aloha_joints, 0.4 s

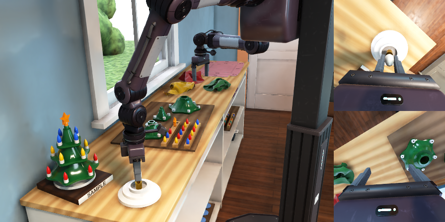R joints 29 6 14 63 -34 -93 19, 582 -310 165, 0 0 -100, 0 100 0, 110. L joints 67 87 -127 88 -30 0 142, 243 545 78, 0 0 -100, -77 64 0, 24. Torso joints 891. Base. Camera -417 1152 626, 61 -71 -35, -77 -64 -4
[1.171, 1.524, -2.208, 1.537, -0.528, 0.006, 2.477, 0.22, 0.508, 0.108, 0.241, 1.092, -0.601, -1.616, 0.338, 1.00, 0.891, 0.000, 0.000, 0.000]

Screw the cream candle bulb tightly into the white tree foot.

[1.158, 1.507, -2.214, 1.522, -0.509, 0.013, 2.486, 0.20, 0.508, 0.107, 0.239, 1.091, -0.600, -1.616, 0.339, 1.00, 0.891, 0.000, 0.000, 0.000]
